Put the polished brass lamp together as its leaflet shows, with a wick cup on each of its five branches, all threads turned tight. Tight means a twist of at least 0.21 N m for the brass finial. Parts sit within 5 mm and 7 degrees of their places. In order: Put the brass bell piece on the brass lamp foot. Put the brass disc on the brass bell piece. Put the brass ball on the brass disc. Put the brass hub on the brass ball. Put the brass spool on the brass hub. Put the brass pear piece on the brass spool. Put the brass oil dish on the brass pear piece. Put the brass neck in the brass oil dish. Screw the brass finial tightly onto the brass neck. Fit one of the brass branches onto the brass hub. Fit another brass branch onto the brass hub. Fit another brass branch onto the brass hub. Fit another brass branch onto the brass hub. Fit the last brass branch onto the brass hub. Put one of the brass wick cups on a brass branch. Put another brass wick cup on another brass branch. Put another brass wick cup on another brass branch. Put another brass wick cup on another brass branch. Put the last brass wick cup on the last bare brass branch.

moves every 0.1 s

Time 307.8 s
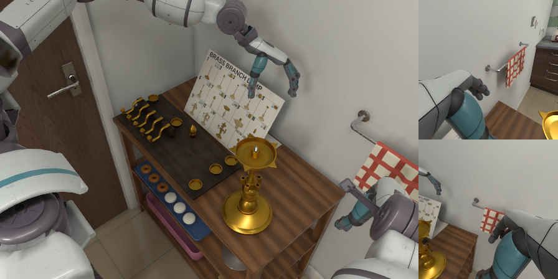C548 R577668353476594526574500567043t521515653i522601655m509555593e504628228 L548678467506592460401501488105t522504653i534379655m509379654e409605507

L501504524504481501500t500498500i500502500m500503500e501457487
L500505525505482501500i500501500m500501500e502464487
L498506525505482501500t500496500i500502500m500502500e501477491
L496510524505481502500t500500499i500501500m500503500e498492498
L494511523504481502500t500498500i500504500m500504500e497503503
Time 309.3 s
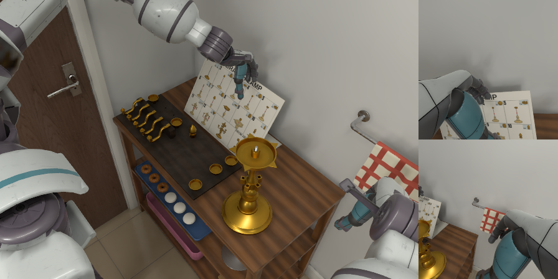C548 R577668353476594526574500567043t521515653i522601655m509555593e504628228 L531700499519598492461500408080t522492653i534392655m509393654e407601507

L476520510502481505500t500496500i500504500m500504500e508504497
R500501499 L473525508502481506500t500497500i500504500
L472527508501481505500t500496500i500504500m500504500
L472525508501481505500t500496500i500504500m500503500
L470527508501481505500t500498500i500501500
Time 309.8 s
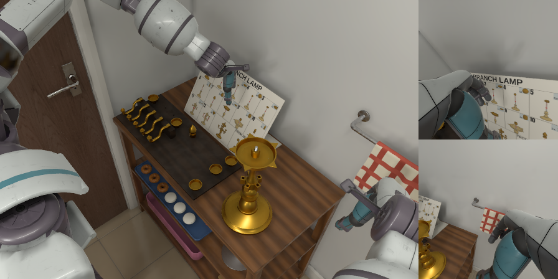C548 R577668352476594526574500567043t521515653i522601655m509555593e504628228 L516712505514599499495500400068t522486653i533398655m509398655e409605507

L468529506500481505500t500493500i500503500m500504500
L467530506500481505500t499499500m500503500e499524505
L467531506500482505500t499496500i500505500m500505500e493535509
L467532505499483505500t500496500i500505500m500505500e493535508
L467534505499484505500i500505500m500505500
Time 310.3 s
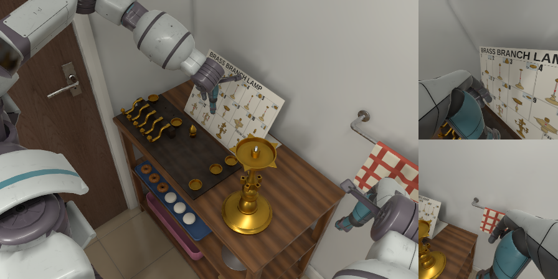C548 R577668352476594526574500567043t521515653i522601655m509555593e504628228 L499728508507600502528500404057t521481653i533403655m509404655e407620510

L470533504499485504500t500496500i500505500m500505500
L471537503499485503500t500496500i500505500
L474538503499486503500t500500499i500501500m500501500e499523501
L481536502499489503500t500495499i500503499m500503499e503521499
L489530501499492502500t500499500i500501500m500501500e502524499
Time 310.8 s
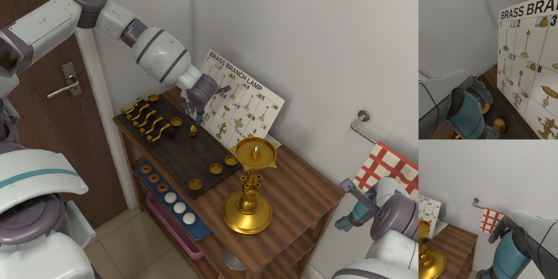C548 R577668352476594526574500567043t521515653i522601655m509555593e504628228 L484747509502600501552500414047t522476653i533408655m509409654e406632511

L495518500t500498500i500502500m500501500e499519499
L499506500500498501500t500494500i500504500m500503500e499508500
L500499500t500499500i501500500m500499500
L499501499500500500500t500501500i500499500
hold
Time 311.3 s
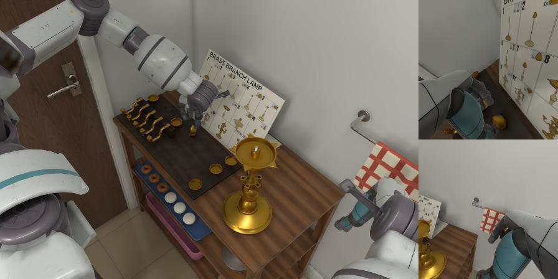C548 R577668352476594526574500567043t521515653i522601655m509555593e504628228 L483752509500600500555500417043t522473653i534410655m509410654e405637511

Li500499500
hold
L500501500
L500501500
hold
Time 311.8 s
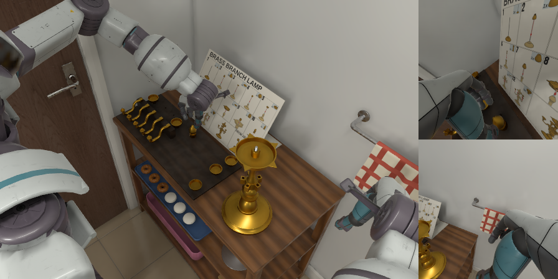C548 R577668352476594526574500567043t521515653i522601655m509555593e504628228 L483752510501600500555500417045t521474653i534409655m509409654e405637511

hold
hold
L500509500
L500518501
L500523500
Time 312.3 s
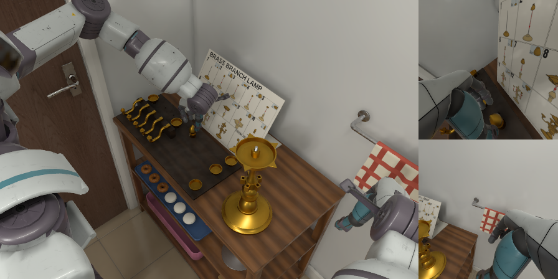C548 R577668352476594526574500567043t521515653i522601655m509555593e504628228 L483757510500600500555500417045t521474653i534409655m509409654e406640511

L500521500t500499500i500501500m500501500
L500519500500500500500t500498500i500502500e501516497
L500515500t500494499i499504499m500503499
L500508500t500499500i500501500m500501500
Li500499500
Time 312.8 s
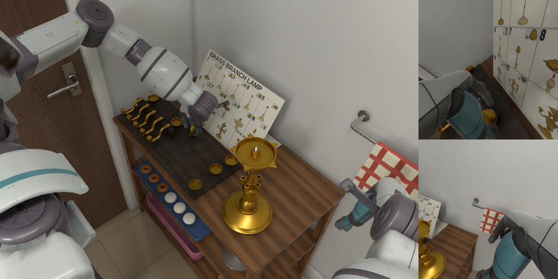C548 R577668352476594526574500567043t521515653i522601655m509555593e504628228 L483764510500600500555500417041t521472653i534411654m509411654e407646509

hold
Li500501500m500501500
Lt500496500i500505500m500504500
Lm500504500
Li500505500m500504500
Lt500497500i500505500m500504500
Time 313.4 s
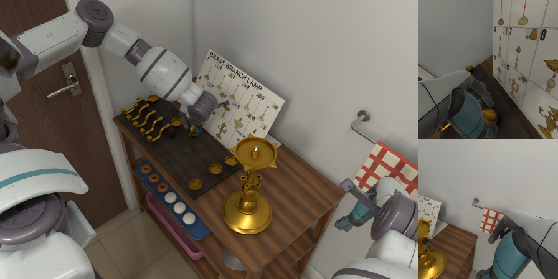C548 R577668352476594526574500567043t521515653i522601655m509555593e504628228 L483764510500600500555500417032t522468653i534417655m509415654e407646509

Lt500497500i500505500m500504500
Li500505500m500504500
Lt500497500i500505500m500504500
Lt500501500i500499500m500504500
Li500499500m500505500
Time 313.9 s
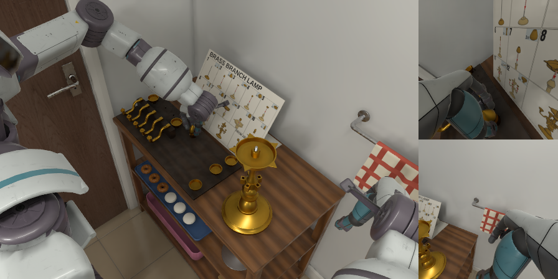C548 R577668352476594526574500567043t521515653i522601655m509555593e504628228 L483764510500600500555500417027t522468653i534420655m509421655e407646509

Lt500496499i499504499m500501499
Lt500491499i499506499m500501499
L500499499t500493499i500504499m500500499
L500494500t500493499m500502499
L500487500t501493498i499504499
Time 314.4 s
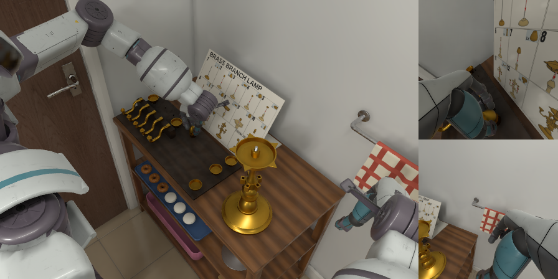C548 R577668352476594526574500567043t521515653i522601655m509555593e504628228 L483763510500600500555500417022t521464653i534423654m509421654e407646509

L503479496t501493498i499504499m500503499
L505474489500501500500t500495499i499504499m500503499
L510467480500502500500t500497500e507481499
L515461473500502501500t500496500i500503500m500502500e512477496
L515466475500502501500t499505502i501498501m500499502e512482496
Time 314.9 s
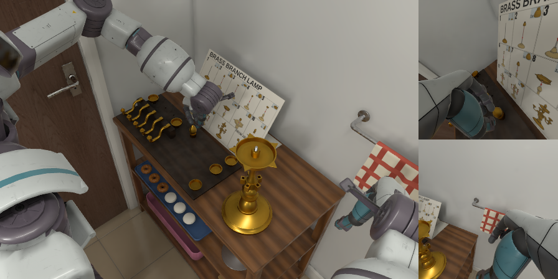C548 R577668352476594526574500567043t521515653i522601655m509555593e504628228 L488746501501600500553500415010t522457652i533428654m509425653e408637510

L508483487t499502502i501501501m500502502e506492498
Lt499499501i501502501m500503501e501499500
Lt500495500i500504500m500505500
Lt500494500i500505500m500506500
Li500505500m500505500
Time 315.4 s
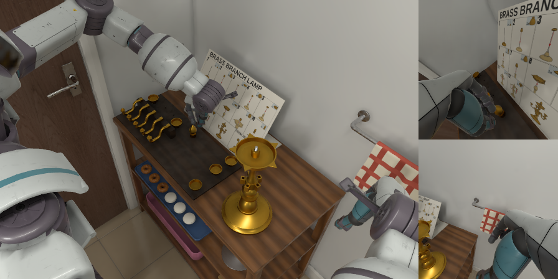C548 R577668353476594526574500567043t521515653i522601655m509555593e504628228 L489744499500600500553500415004t521455653i534432655m509430655e410635509

Lt500496500i500505500m500506500
L500501501t500502500i500495500m500496500
L498504504t500504500
L496506507500499500500t500501500i500497500m500497500
L495507508t500502500i500497500m500497500
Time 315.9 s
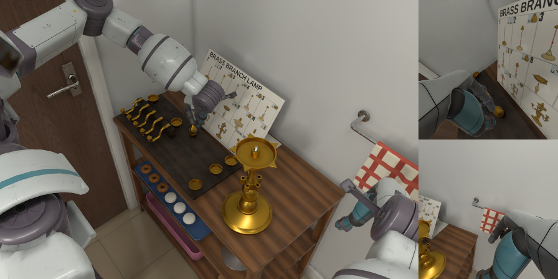C548 R577668352476594526574500567043t521515653i522601655m509555593e504628228 L488745501500600500553500415006t521455653i534429655m509429655e409636509

L495507509
L496507508t500506500i500494500m500495500
L496506508500499500500t500502500i500499500m500499500
L496507508t500504500i500497500m500497500
L496507508t500501500
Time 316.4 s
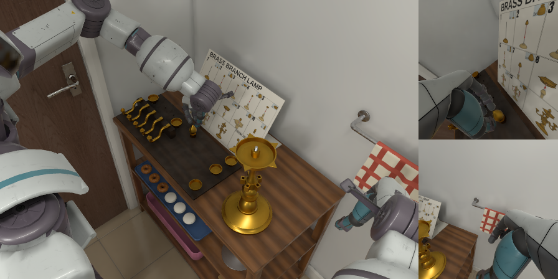C548 R577668352476594526574500567043t521515653i522601655m509555593e504628228 L486749505500600500554500416016t521460653i534425655m509424655e407638510

L495507508500499500500t500505500i500495500m500495500
L495508508t500501500i500498500m500499500
L495510507t500504500i500496500m500496500e498502501
L496511507t500502500i500499500m500499500
L498514505500499499500t500505500i500495500m500495500
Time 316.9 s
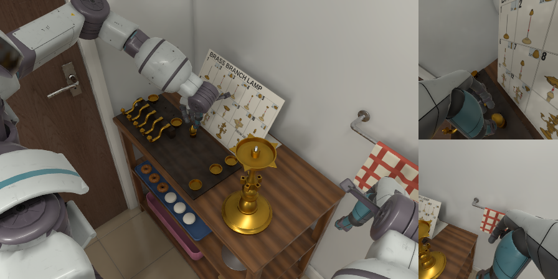C548 R577668352476594526574500567043t521515653i522601655m509555593e504628228 L483754509500600500555500417024t521464653i534420655m509420655e405640511

L499517503t500501500i500499500m500499500
L499518501t500504500i500496500m500496500
L500517501t500502500i500499500m500499500
L500516500t500505500i500495500m500495500e505508496
L500513500t501507500i500493500m500493500e505505497
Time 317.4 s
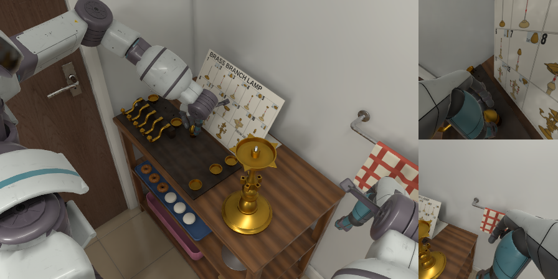C548 R577668352476594526574500567043t521515653i522601655m509555593e504628228 L483763510500600500556500417035t521470653i534414655m509414655e406646510

L500507500t501507500i500493500m500493500
L499504499
hold
hold
hold
hold
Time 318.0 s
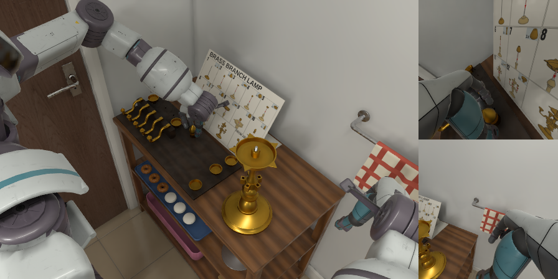C548 R577668352476594526574500567043t521515653i522601655m509555593e504628228 L483765510501600500556500417046t522475653i534409655m509409655e407647509

hold
L501499500
hold
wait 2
L500501500t500498500m500501500
L500502500t500495499i499502499m500502499
